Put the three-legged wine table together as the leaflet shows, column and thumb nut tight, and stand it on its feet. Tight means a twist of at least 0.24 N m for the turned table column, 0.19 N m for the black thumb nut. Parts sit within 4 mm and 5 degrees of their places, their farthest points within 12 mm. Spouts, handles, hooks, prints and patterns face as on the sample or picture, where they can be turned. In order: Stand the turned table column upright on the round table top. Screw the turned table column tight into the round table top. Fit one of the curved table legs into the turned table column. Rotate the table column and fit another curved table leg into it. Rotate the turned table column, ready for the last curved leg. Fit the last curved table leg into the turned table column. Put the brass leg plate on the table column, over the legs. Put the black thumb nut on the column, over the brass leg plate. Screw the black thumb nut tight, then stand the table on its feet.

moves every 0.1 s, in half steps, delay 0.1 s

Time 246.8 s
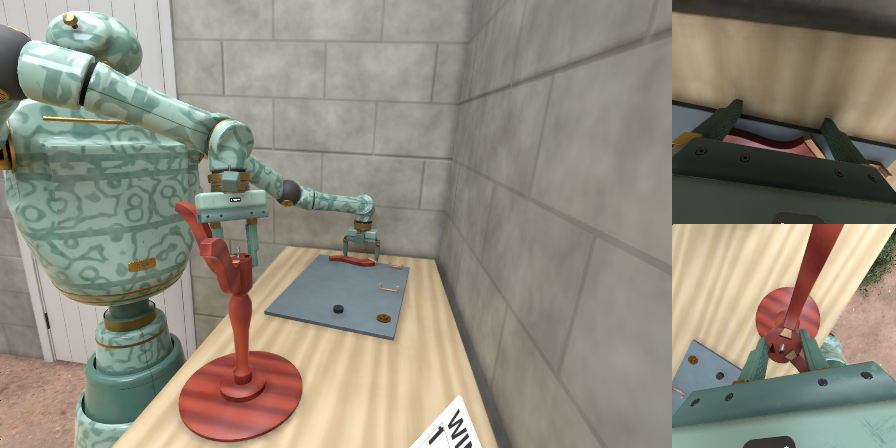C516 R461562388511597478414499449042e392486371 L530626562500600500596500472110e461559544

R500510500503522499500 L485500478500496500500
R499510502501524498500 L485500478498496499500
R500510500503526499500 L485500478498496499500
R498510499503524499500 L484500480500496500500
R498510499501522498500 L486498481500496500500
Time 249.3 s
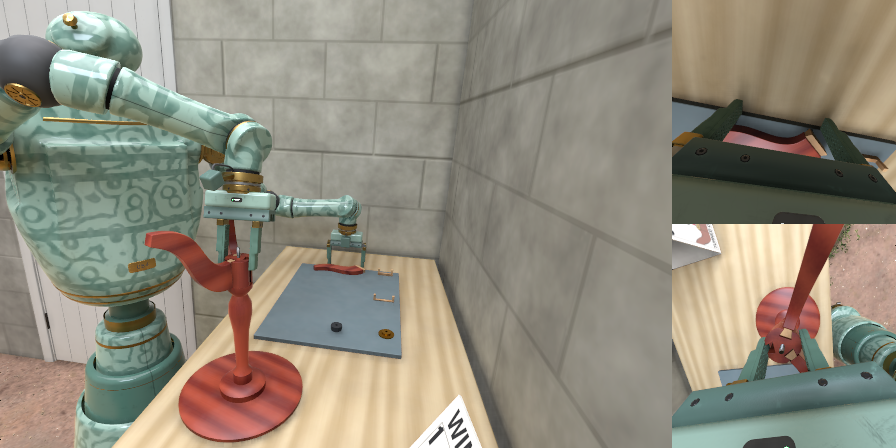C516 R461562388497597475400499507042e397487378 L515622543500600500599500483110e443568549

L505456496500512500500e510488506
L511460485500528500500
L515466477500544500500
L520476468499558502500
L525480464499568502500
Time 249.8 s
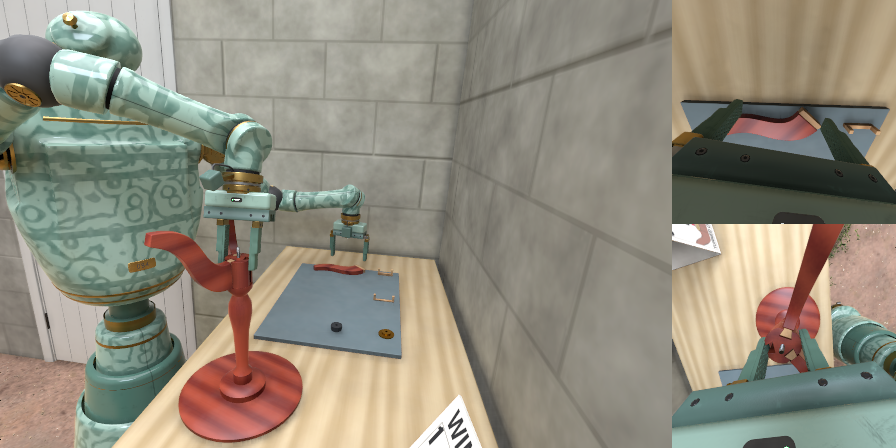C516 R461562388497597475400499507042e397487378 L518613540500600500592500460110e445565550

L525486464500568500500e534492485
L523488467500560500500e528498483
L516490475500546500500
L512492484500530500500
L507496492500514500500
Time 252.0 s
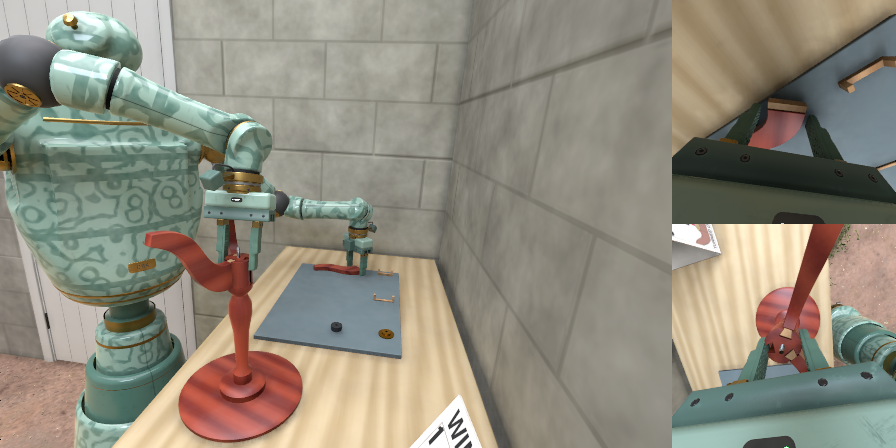C516 R461562388497597475400499507042e397487378 L524623531500600500556499417064e452568543

hold
hold
R497500501500500500522 L497498501500500500460
L497498501500500500460
L499500502500500500490
L500500500500500500490
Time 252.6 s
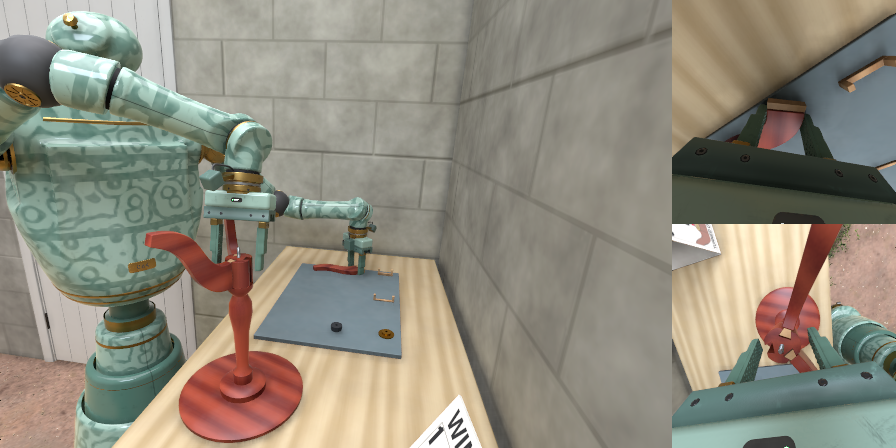C516 R461562388497597475400499507064e397487378 L524623531500600500556499417046e452568543

R500500500 L500500500500500500490
L500500500500500500490
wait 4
R498494499501500498540 L498472499
R498486499501502498540 L497440496
R497472501501502498528 L497412485497504498500
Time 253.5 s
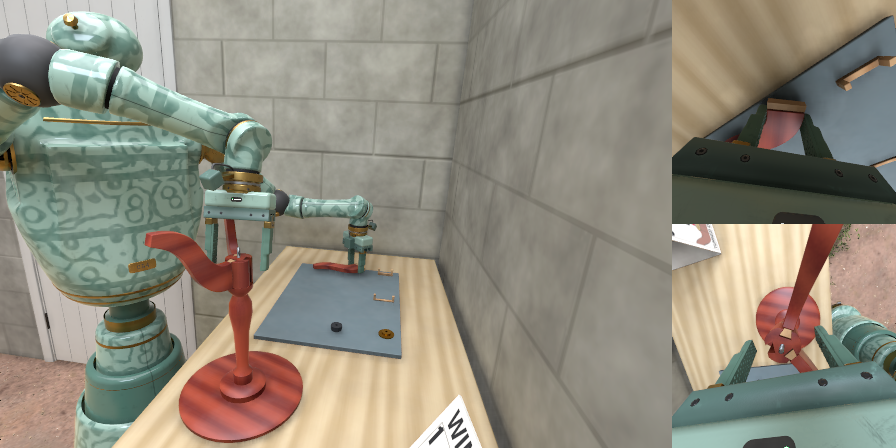C516 R461562388498597476400500507098e397487378 L524619531501600500556499417046e452567544

R497462501 L495400468494508494500
R497454501 L494408437487520486500e496486516
R498452499 L490428412479532477500e483516497
R500452500 L491448397474546465500e467546477
R500452500 L491462394472554457500e456564459
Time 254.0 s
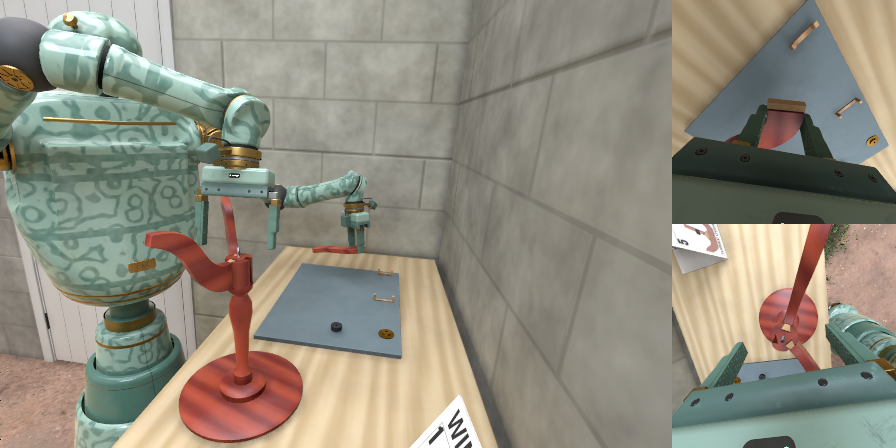C516 R461551388498597476400500508110e395482379 L522598516513598488539483409046e451564548

R499452497501500498500 L491468397477558451500e451570448
R500454496502500497500 L489472405484558447500e448568441
R505456491507498492500 L487472408489558446500e449560439
R511458488511498485500 L484474413493558443500e449552439
R514462483518498476500 L482474417498556442500
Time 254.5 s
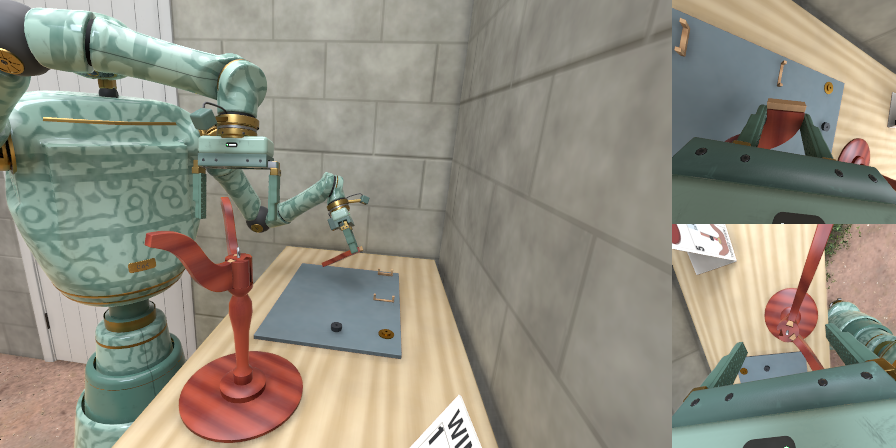C516 R462539387502598479400504507110e392477379 L519591490540581458475465410046e439580535

R519464479523498472500 L481474419501554441500
R519464474525496468500 L478472421506554439500
R521466475524496470500 L475470422509552439500e459522459
R519470474519498474500 L473470425510550437500e463518463
R516472475513500480500 L471470424512550438500e468512471
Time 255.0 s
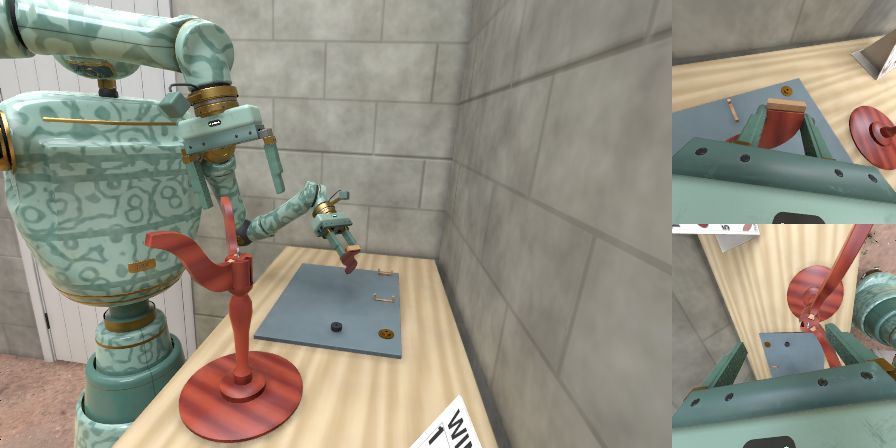C516 R467530381528596500404528508110e382477365 L514583469552557437424497435046e427589523

R513480482509500489500 L468470427513550436500e475508479
R509484489505498496500 L466466426513548436500e482506483
L461466426513548436500e489506487
R500498500501500498500 L460462425511548435500e497502489
R497500501 L456460423509546434500e503502490
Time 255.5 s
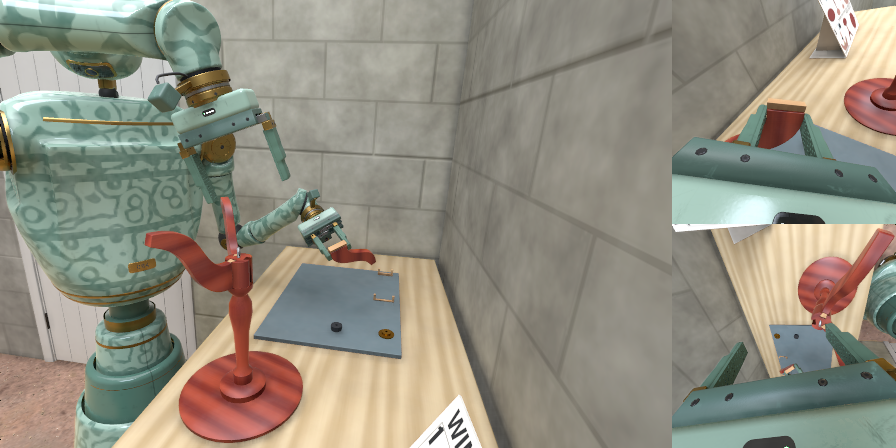C516 R470526377534594505406534509110e379479361 L505575449547536419417550475046e421591517

L450458422508546433500e510502490
L445456419506546432500e517502486
L444454416503546433500e526500482
L439450408499546433500e532500472
L433446403495544435500e534500460
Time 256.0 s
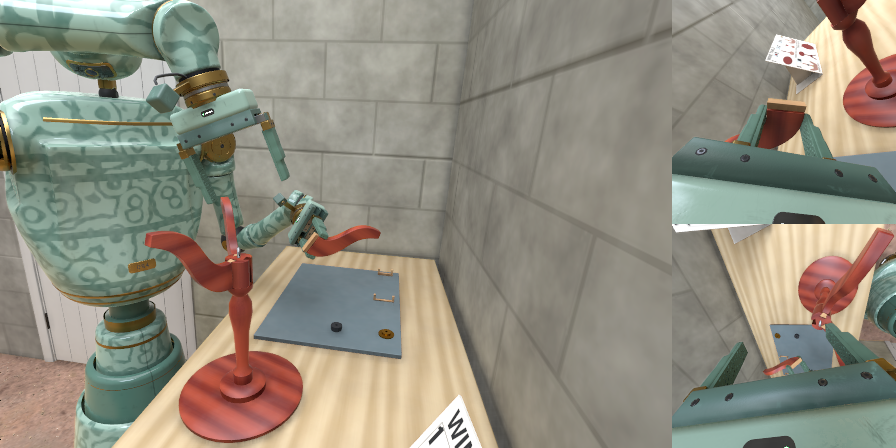C516 R470526377535594505407534510110e379479360 L491564427525517405458591505046e424592513

L430444396489542441500e534500443
L429446394485538448500e532498431
L436452393487530458500e525496422
L447462399491520472500e515494419
L463474419494512485500e506494432
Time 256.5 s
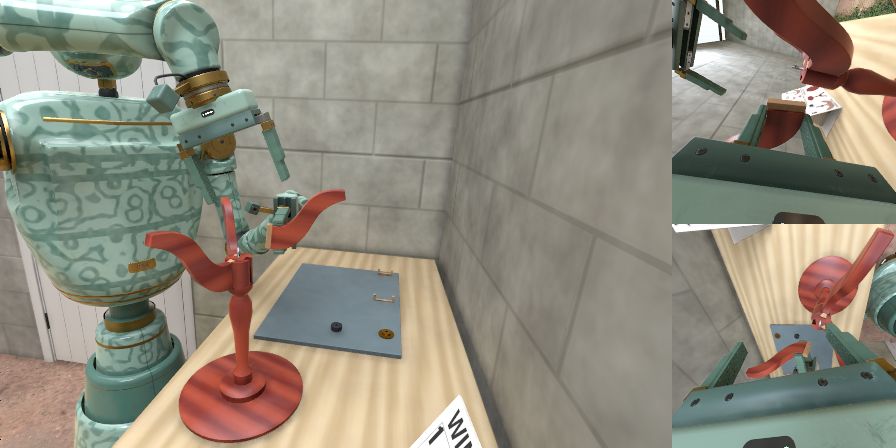C516 R470526377535594505407534510110e379479360 L474551400497501400505600501046e432591498

L477486446497506494500
L491494475
hold
L499500502
hold
hold
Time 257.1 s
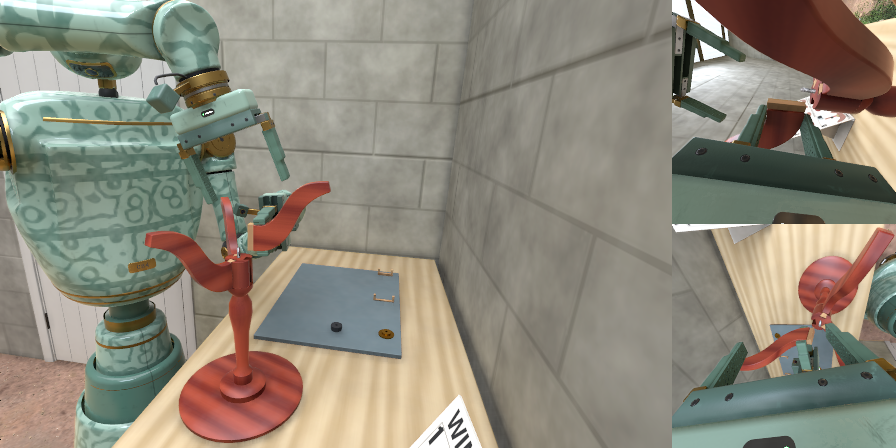C516 R470526377535594505407534510110e379479360 L470548390493500400509600499046e433590487

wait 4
R501498503
L501498503
hold
hold
hold
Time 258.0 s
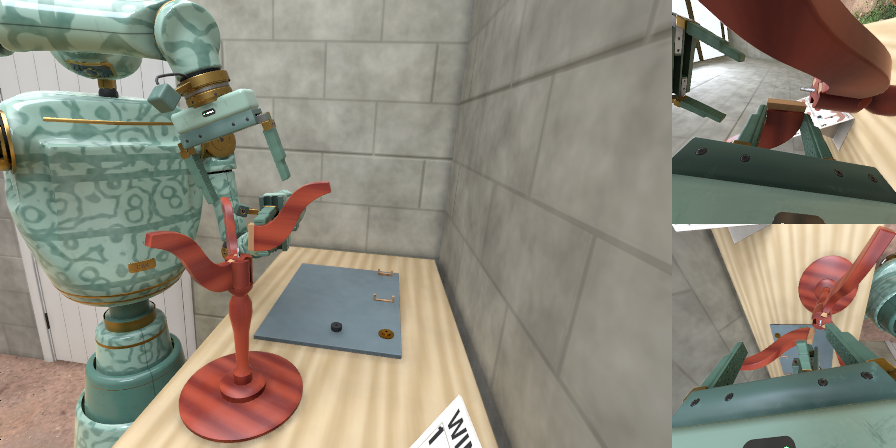C516 R470526377535594505407534510110e379479361 L471548390493500400509600499046e433590487

L498500499
L497502496
L497504494501502498500
L496504491499504497500
L497504489
L496502491501502498500
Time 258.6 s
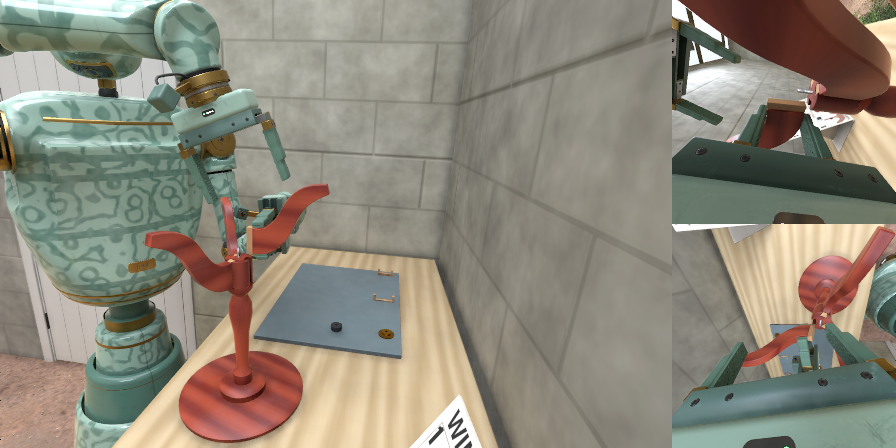C516 R470526377535594505407534510110e379479361 L470549389492500400510599499046e434590487

L498504492501504498500
L498504495
L498506499
L497506501
L499506502
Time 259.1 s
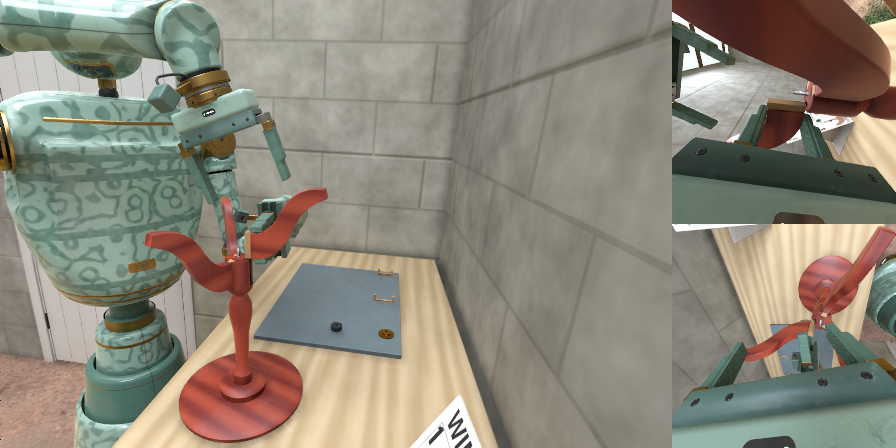C516 R470526377535594505407534510110e379479361 L470551387490500401511599499046e434590486

L499498502
hold
hold
hold
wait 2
L500500500
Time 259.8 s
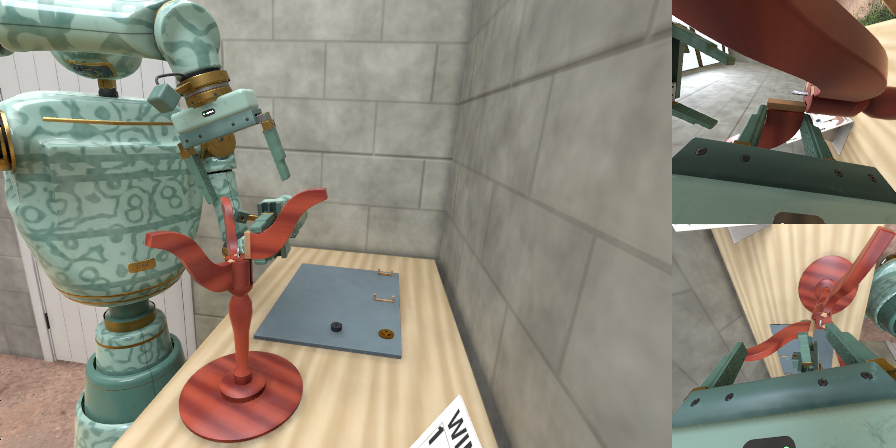C516 R470526377535594505407534510110e379479361 L470551387490500401511599499046e434590486

hold
L498500499
L499500497
L498502495
hold
L497500496
hold
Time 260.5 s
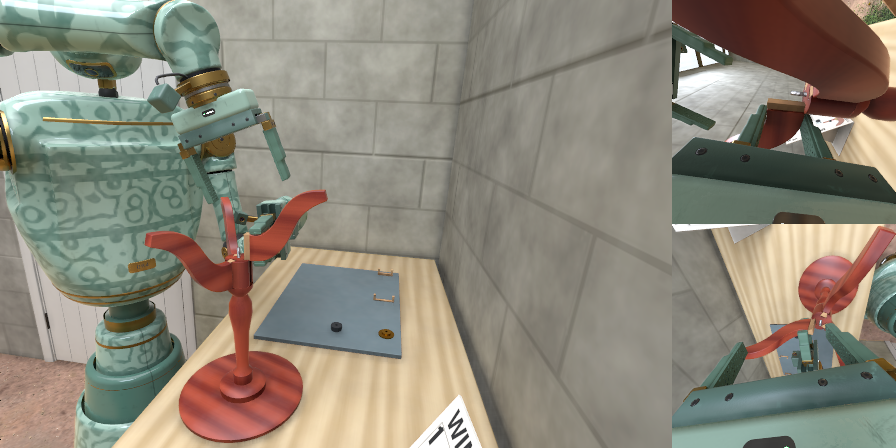C516 R470526377535594505407534510110e379479361 L470551386490500401511599499046e434590486

L495498502
hold
hold
hold
L497500501
L497506501
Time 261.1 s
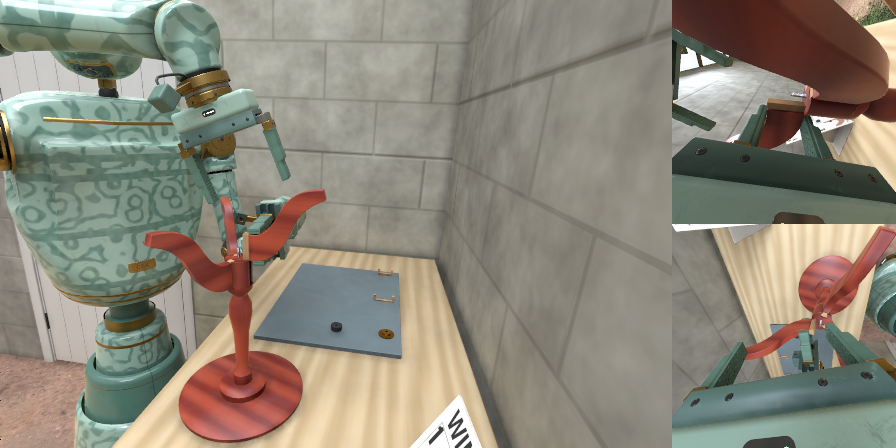C516 R470526377535594505407534510110e379479361 L469551386490500400511599499046e434590486

L497510501
L497512501
L497510501
L497510501
L497510501
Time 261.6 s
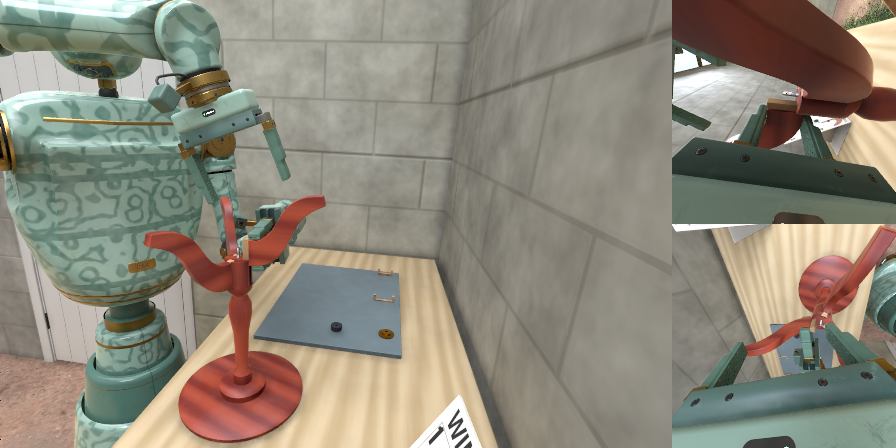C516 R470526377535594505407534510110e379479361 L469554386490500400511599499046e433590487

L499510502
L499510502
L499508502
L498508499
L498510499
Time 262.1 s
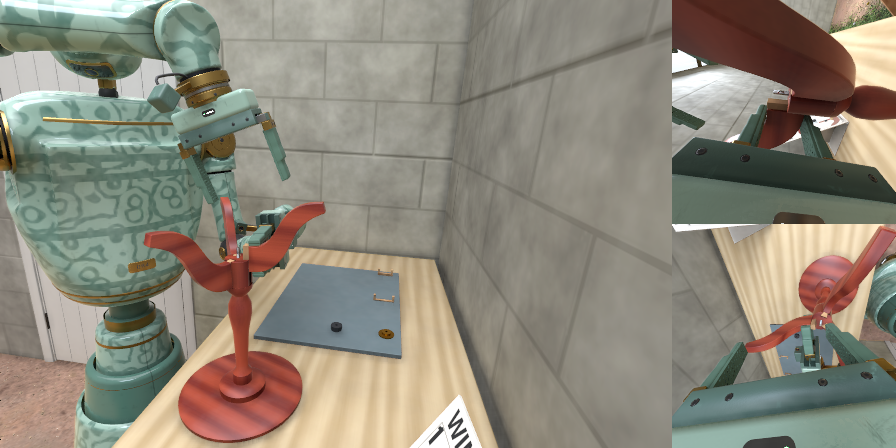C516 R470526377535594505407534510110e379479361 L469557386490500401511599499046e432591488

L499510502
L499510502
L499510502
L499510502499500502500
L499510502e490502497
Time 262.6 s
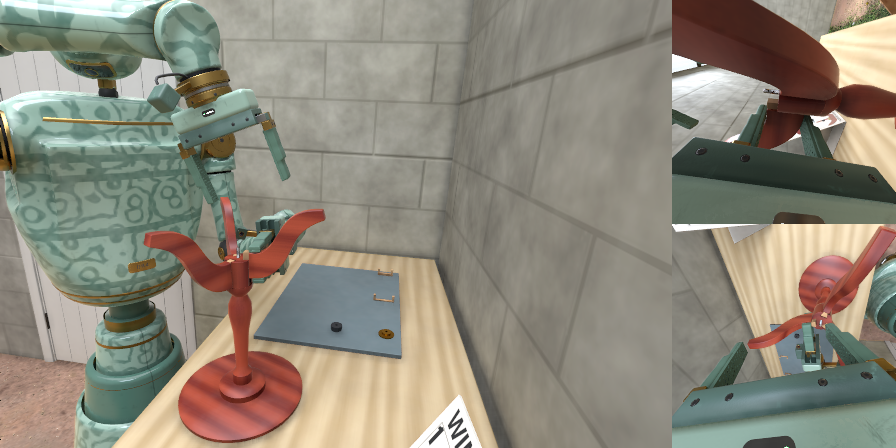C516 R470526377535594505407534510110e379479361 L469560386490500401511599499046e431591488

L497510501
L497510501
L499508502
L499510502
L499510502
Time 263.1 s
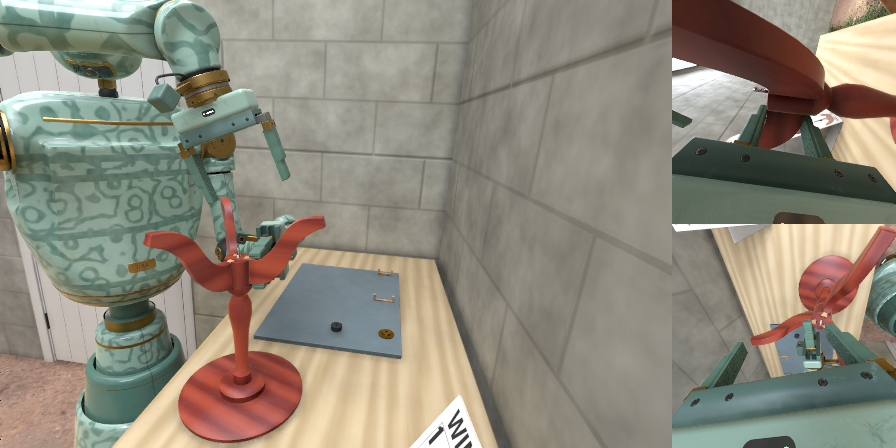C516 R470526377535594505407534510110e379479361 L469562386490500400510599499046e429592488

L497510501
hold
hold
hold
L500500500500500500500
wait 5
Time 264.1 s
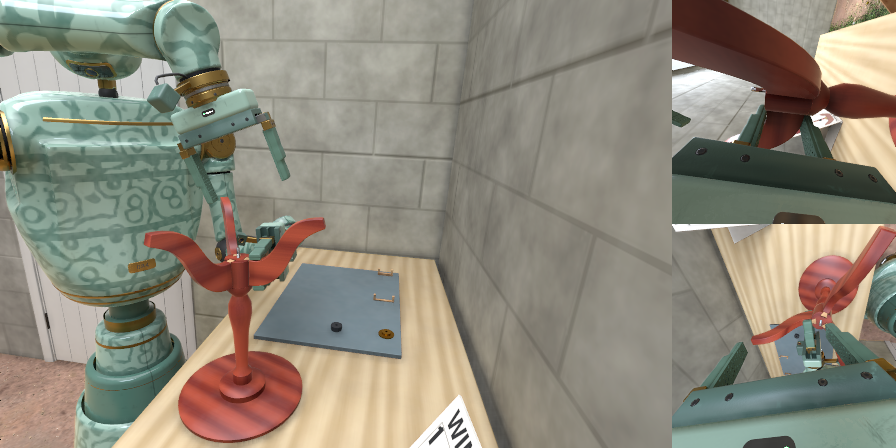C516 R470526377535594505407534510110e379479361 L469563386491500400510599499046e428592489

hold
hold
L500500500500500500538
hold
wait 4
L499498502
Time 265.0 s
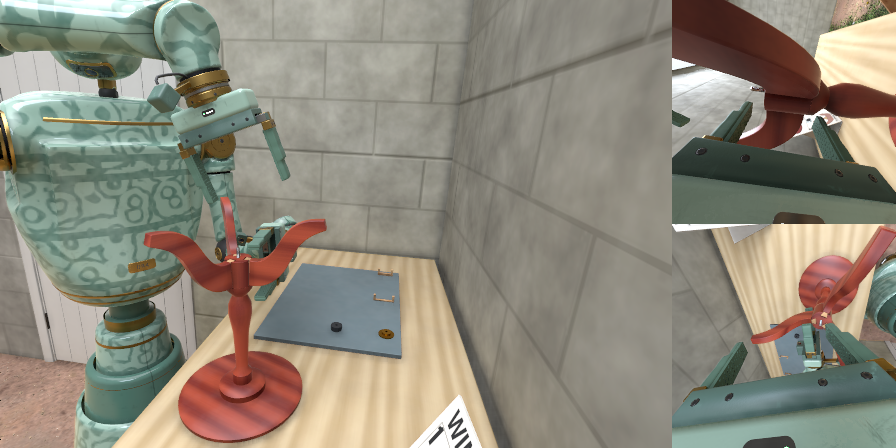C516 R470526377535594505407534510110e379479361 L469563386491500400510599499084e428592489

L498502508
L498506512500502500500
L499502513
L500498512
L500498512
